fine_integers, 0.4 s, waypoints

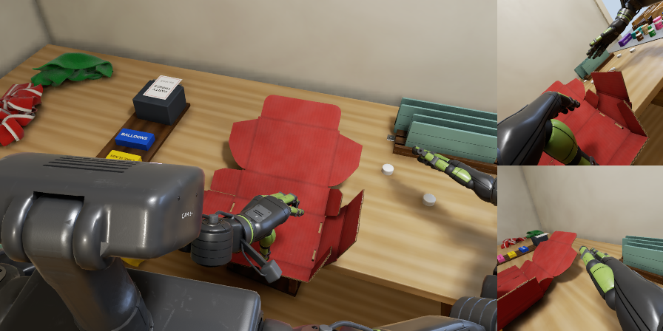R 523 -422 930, -13 76 -64, 93 32 18, 31, tips 55 104 75, 27 145 95, 4 153 102, -17 142 102, -40 123 86. L 367 -137 920, 33 -19 -92, -81 45 -38, 96, tips 15 12 123, 21 -104 125, 4 -106 125, -13 -107 122, -27 -101 104. Base. Camera -136 -185 1618, 69 16 -71, 20 -98 -2
52255,-42249,92962,-13263,-20201,-8227,3059,5537,10358,7452,2682,14543,9486,417,15291,10174,-1700,14176,10155,-3975,12275,8550,36671,-13709,92006,-14755,25069,-5061,9600,1539,1213,12298,2103,-10411,12477,396,-10641,12526,-1261,-10704,12172,-2727,-10104,10399,0,0,0

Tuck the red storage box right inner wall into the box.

56300,-41100,92616,-14862,-16077,-9063,3059,5536,10357,7457,2712,14498,9504,416,15294,10168,-1727,14477,9762,-3977,12270,8579,32791,-18705,90526,-11896,25921,-6769,9600,1547,1220,12296,2105,-10632,12443,401,-10659,12523,-1255,-10699,12176,-2802,-10410,10164,8,-3,0
